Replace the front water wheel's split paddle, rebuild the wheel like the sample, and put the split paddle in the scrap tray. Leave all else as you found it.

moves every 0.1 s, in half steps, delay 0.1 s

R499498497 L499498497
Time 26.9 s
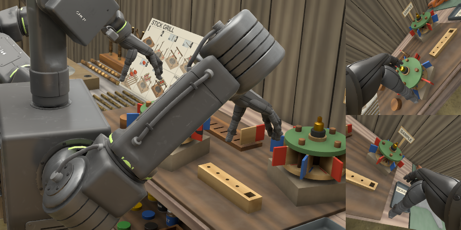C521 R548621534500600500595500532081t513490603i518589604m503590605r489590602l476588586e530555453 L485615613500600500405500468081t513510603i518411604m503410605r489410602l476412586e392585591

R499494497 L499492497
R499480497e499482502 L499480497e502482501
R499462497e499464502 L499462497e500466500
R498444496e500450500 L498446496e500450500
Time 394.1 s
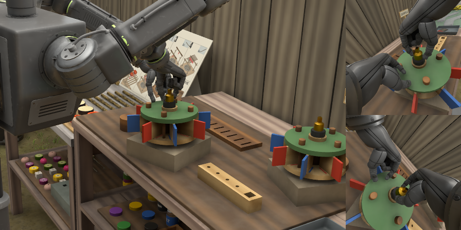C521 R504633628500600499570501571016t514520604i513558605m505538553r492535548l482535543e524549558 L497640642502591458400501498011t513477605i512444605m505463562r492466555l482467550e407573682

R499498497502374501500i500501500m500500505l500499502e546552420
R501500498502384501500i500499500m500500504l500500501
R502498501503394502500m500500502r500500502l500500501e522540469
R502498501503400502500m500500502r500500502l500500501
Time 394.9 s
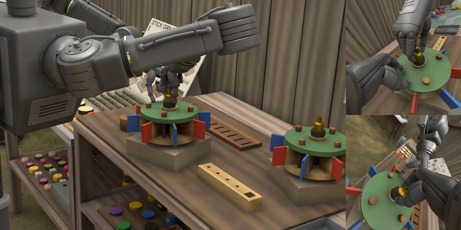C521 R505633628501600499443502582018t513518604i513560605m505537562r492534555l482533548e536569542 L497640642501591458400500498011t512477604i513444605m505463562r492466555l482467550e407573682

R496500500501368503500l501500501 Lt501500500
R496498500501408503500m500500501l500500501
Rl500500501
R498500496500486500500
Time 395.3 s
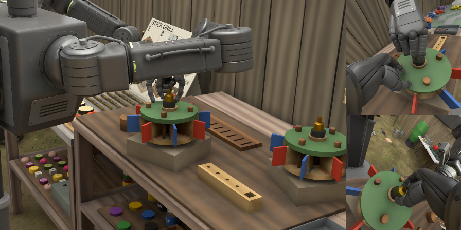C521 R505633629500600500402500522018t513518604i513560605m505537562r492534555l482533549e536580553 L497640642501591458400500498012t513478604i513444605m505463562r492466555l482467550e407573682

Li499498501
Rm499500501l500500501
R499500497501504498500t500503500i500498500 Li499498501
R498500496501522498500t500505500i500497500
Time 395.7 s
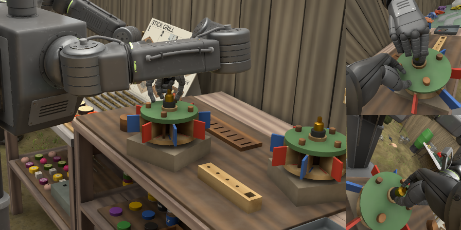C521 R504633628499600500401499516017t513518604i513560605m505536562r492534555l482533550e535580555 L497640642501591458400501498011t513478604i513444605m505463562r492466555l482467550e407573682

R499498495501538498500i500497500
R499500495500534500500t500504500i500497500m501500500e506488478 Lt499500500i498497500
R500500496500520500500t500499500i500497500
R499502497i500497500
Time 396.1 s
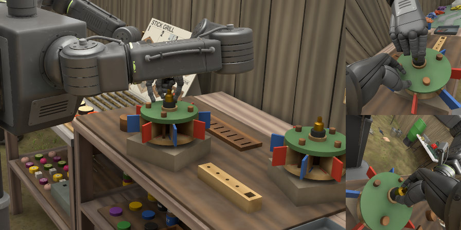C521 R504632628500600500405500532012t513522605i513557605m505536562r492534555l482533550e536579551 L497640642501591458400501498011t513478604i512444605m505463562r492466555l482467550e407573682

R499502497501508498500t500499500i500496500
R499502497501530498500
R499502497501554498500t500502500i500499500
R500502496500572500500t501516496i502487496m500500499r500500499l501500499
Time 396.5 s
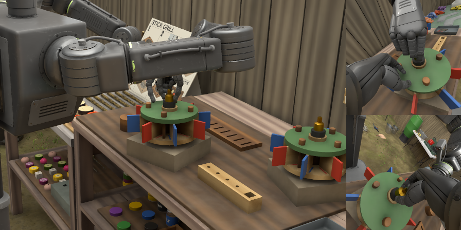C521 R504633628500600500409500542012t513521605i513555605m506536561r492534555l482533550e536578550 L497640642501591458400501498011t513477604i512444605m505463562r492466555l482467550e407573682

R500500496500578500500t503528490i504475489m500500498r500500497l501500498e503460455
R500500496500578500500t504534484i506469483m500500497
R499500497501578498500t504532485l500500498
R499498497501578498500t506532485i504468482m500500497r500500498l500500498 Li499497501
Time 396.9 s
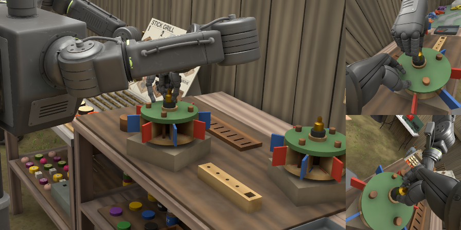C521 R504633628500600499436501577007t511525604i514553605m506536559r492533553l482533548e537572542 L497640642501591458400501498011t513477604i512444605m505463562r492466555l482467550e407573682

R499498497501580498500t507531485r500500498
R499498497502580501500i506468483m500500497r500500498l501500498e479436504
R498500496502578501500
R498500496500578500500i505469484m500500498r500500498l500500498
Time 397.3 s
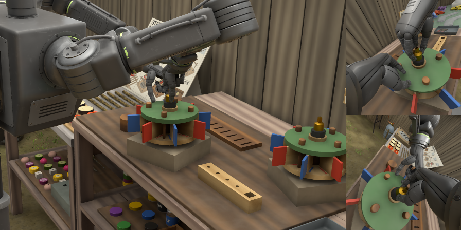C521 R504633628500600499478501598007t512525604i513554605m506537556r492533551l482533546e534560541 L497640642501591458400501498012t512477604i512443606m505463562r492466555l482467550e407573682

R499498497501578498500
R498498499501580498500m500501498r500501498l500500498
R499498497503580499500
R499498497503580499500
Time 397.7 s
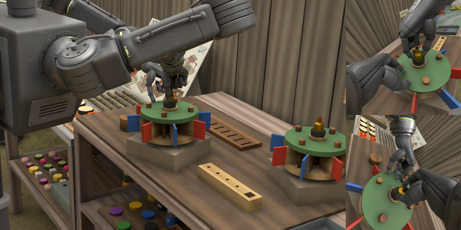C521 R504633628500600499524501597008t514526604i513554605m506537554r492534549l482533544e533558544 L497640642501591458400501498012t512478604i512444606m505463562r492466555l482467550e407573682

R498498496501580498500i506467482r500501499l500501499e484496556
R497498498501578498500e471480566 Li500498500
R497498498500578500500i506468483e462470570
R498498496500578500500e446452573
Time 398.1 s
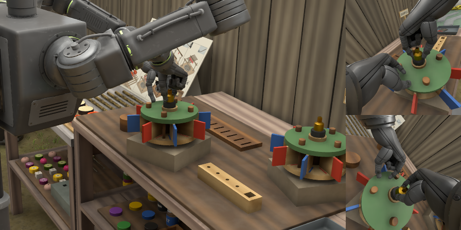C521 R504633628500600500566500575008t514526604i513554605m506538553r492535548l482534543e530558553 L497640642501591458400501498012t513478604i513444605m505463562r492466555l482467550e407573682

R498498496500574500500r499501499l500501500e439444571
R499498497501552498500
Li499498500
R500498496
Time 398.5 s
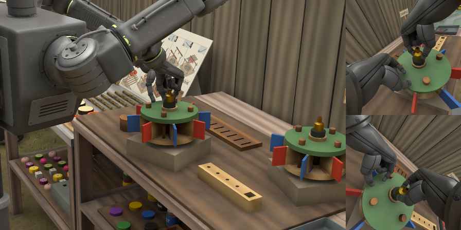C521 R504633629500600500589500545008t511525604i513554605m506538553r491536547l482535543e522550564 L497640642501591458400501498011t513477604i513443605m505463562r492466555l482467550e407573682

hold
hold
R500498496500512500500e481484512
R500498496500524500500e469476521
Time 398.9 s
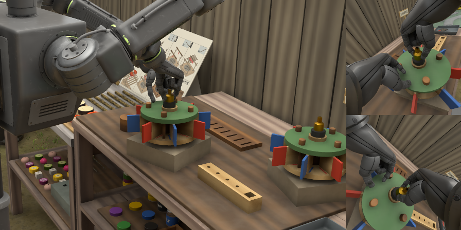C521 R504633628500600500590500544008t511526604i513554605m506538553r491536547l482535543e521550565 L497640642501591458400500498011t513477604i513443605m505463562r492466555l482467550e407573682

R500498496500532500500
R500498496500534500500
R500498496500524500500t510531485 Li499499501
Re490496510
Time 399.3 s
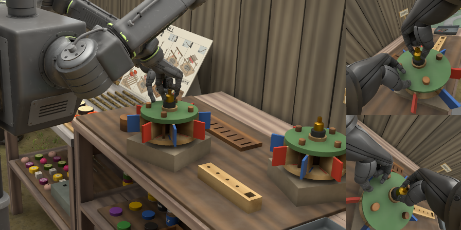C521 R504633629500600500596500528008t508526604i514554605m506538553r491536547l482535543e516547569 L497640642501591458400500498011t513477604i513443605m505463562r492466555l482467550e407573682

Li499500501
hold
Rt513531485
Rt510524490i503475489 Lt500502500i498497500
Rt504509498i501491497 L498506496t500503500i498496500
Rt499500500i500501500 L498504496
